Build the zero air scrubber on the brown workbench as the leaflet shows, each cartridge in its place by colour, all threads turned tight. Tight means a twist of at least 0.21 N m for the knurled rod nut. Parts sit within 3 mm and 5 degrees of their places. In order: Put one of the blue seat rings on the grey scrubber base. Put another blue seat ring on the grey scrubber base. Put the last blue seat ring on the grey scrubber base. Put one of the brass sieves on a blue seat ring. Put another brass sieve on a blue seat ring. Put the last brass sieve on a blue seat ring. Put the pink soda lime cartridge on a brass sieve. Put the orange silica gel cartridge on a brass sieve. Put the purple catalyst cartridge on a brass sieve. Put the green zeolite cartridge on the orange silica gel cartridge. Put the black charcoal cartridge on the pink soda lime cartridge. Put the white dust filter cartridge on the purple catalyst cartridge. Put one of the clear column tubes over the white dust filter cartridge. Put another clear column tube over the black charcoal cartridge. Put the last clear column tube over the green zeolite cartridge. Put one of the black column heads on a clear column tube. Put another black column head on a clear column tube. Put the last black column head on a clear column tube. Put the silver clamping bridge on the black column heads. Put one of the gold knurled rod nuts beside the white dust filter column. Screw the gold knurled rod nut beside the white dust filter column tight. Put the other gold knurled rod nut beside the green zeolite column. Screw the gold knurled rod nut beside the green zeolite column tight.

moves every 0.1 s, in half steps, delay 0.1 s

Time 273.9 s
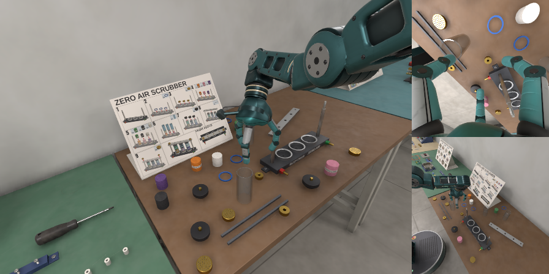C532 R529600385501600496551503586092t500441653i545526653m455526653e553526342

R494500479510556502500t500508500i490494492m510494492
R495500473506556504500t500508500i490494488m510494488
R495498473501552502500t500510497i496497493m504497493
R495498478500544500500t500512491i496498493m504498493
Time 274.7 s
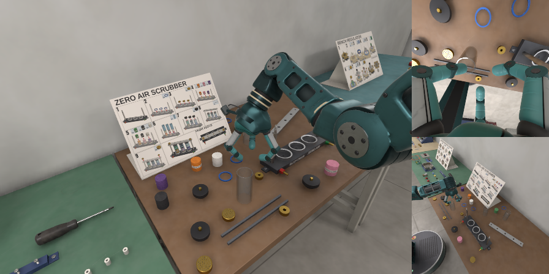C532 R526600375500600500596500527050t500465641i528516637m472516637e560548318

R494498471500536500500t500502498i499500499m501500499
R493498465500522500500t500502502i496498498m504498498
R490498458500512500500t500501500i501500500m499500500
R490498458t500500498
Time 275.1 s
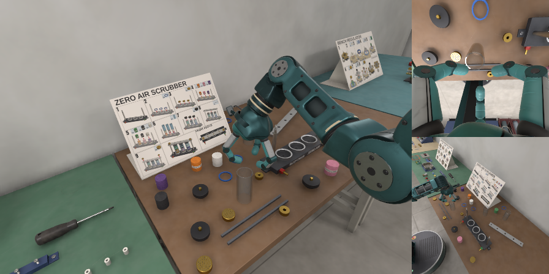C532 R524599367500600500600500502045t500467640i526515636m474515636e562555306

R490496458500502500500
R485496440
R480496425500498500500
R482496435500496500500
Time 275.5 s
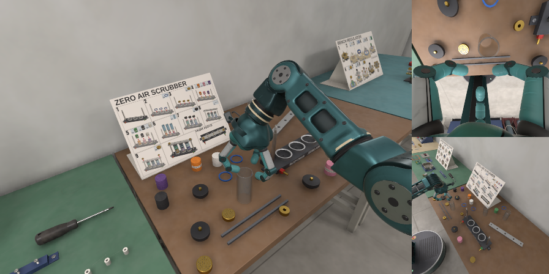C532 R521598356500600500600500502049t500467637i528516637m472516637e563557299

R486496451500496500500
R486498451499494498500
R482498442500488500500
R477498429498484501500
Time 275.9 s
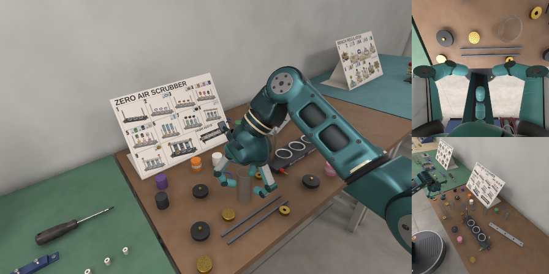C532 R518597344500600501600500506049t500467637i528516637m472516637e564559290

R477498424498482501500
R482498439500484500500
R486498455500486500500
R481498445498480501500
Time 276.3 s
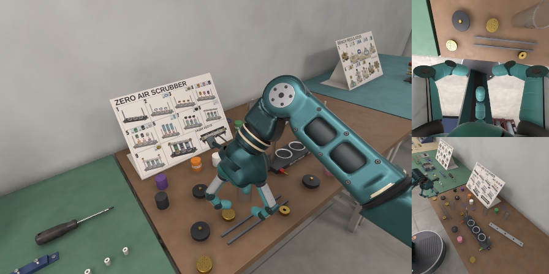C532 R513597329500600501598500518049t500467637i528516637m472516637e567560282

R472498424498474501500
R466498403498476501500
R462498396498484501500
R471498416500490500500
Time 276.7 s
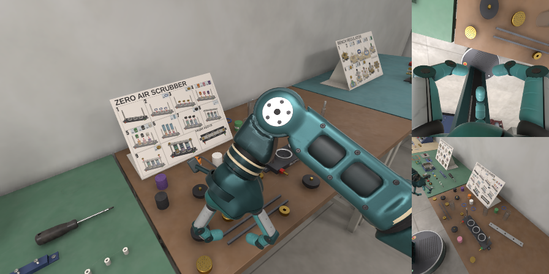C532 R507596311500600500594500535049t500467637i528516637m472516637e570560277

R482498444
R491500473498498501500
hold
hold
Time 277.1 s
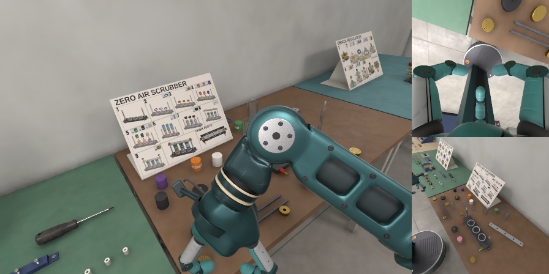C532 R503596301500600501592499538049t500467637i528516637m472516637e573560275

hold
B500500499
B503500492
B507500479
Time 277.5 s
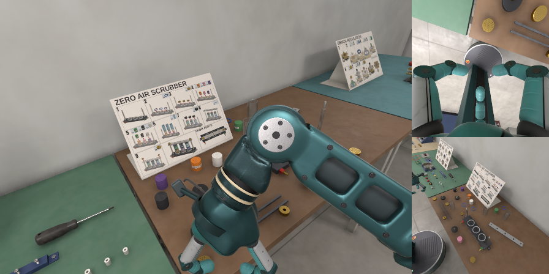C532 R503596301500600500593500538049t500467637i528516637m472516637e573560275

B512500464
B516499450
R501500506 B519499439
B521499433
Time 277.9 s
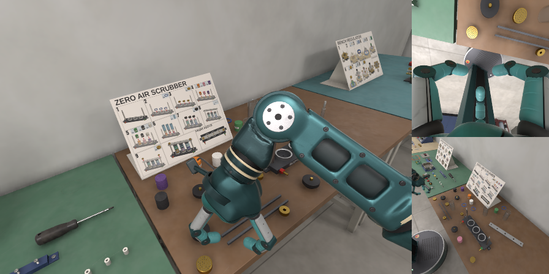C532 R509596318500600500597500524049t500467637i528516637m472516637e574560282

R501500502500502500500 B523498430
B524498429
B522499433
B520499440
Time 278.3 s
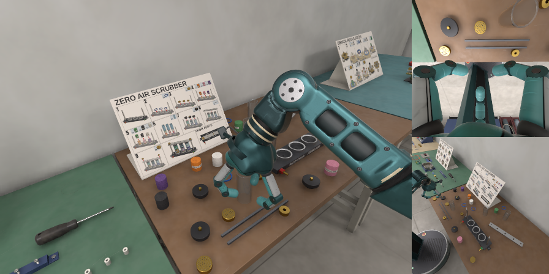C532 R520596339500600500600500504049t500467637i528516637m472516637e576560290

R501498497 B517499448
R500498496 B513499460
B508500474
B504500489
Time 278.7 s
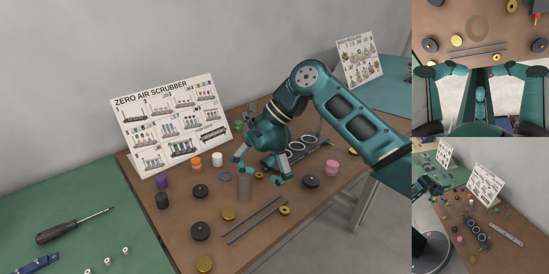C532 R531596353500600500599500490049t500467637i528516637m472516637e580560297

R496500497500498500500 B505500503
B511500516
B519500528
B527501539
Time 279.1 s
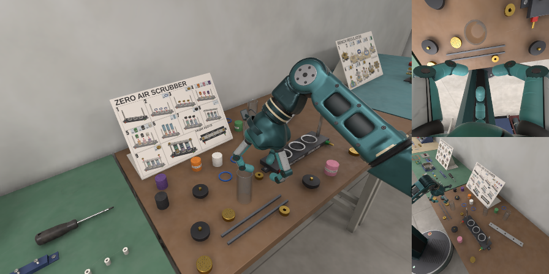C532 R530596355500600500600500492049t500467637i528516637m472516637e580560301

R501502506 B535501549
B542502557
B547503565
B551503570
